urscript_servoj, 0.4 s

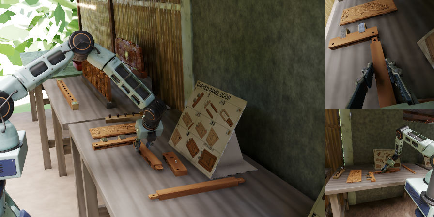R joints -26 60 -31 89 -101 -73 -143, 547 237 32, -10 68 -73, 99 15 0, 35. Torso joints 366. Base. Camera 315 -1568 686, 17 95 -26, 98 -19 -5
servoj([-0.4510, 1.0430, -0.5337, 1.5608, -1.7685, -1.2720, -2.5003])
rq_move(190)
set_torso([0.366])
set_base([0.000, 0.000, 0.0000])

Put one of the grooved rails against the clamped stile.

servoj([-0.4719, 1.0419, -0.5227, 1.5662, -1.7575, -1.2499, -2.4910])
rq_move(210)
set_base([0.000, 0.000, 0.0001])
